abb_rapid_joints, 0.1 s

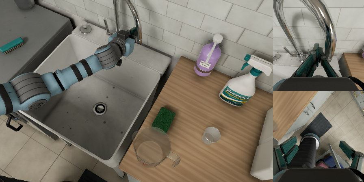R joints 69 1 46 1 -115 -1, 549 -210 1130, 0 0 -100, 0 -100 0, 120. L joints 52 22 36 -37 -39 56, 629 575 1086, 59 69 -41, 76 -65 0, 0. Torso joints 489. Camera 470 -2 1709, 13 46 -88, 96 -28 0
T_ROB_R: MoveAbsJ [69.2,1.4,46.1,1.0,-115.2,-0.8], vmax, fine, tool0;
T_ROB_R: g_MoveTo 119.9;
T_ROB_L: MoveAbsJ [51.6,22.4,36.0,-36.6,-38.6,56.5], vmax, fine, tool0;
T_ROB_L: g_MoveTo 0.0;
Set_torso [488.5];

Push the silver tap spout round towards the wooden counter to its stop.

T_ROB_R: MoveAbsJ [69.4,1.5,45.6,1.1,-115.0,-0.9], vmax, fine, tool0;
T_ROB_L: MoveAbsJ [50.6,22.3,37.9,-36.0,-39.7,55.9], vmax, fine, tool0;
T_ROB_L: g_MoveTo 0.3;
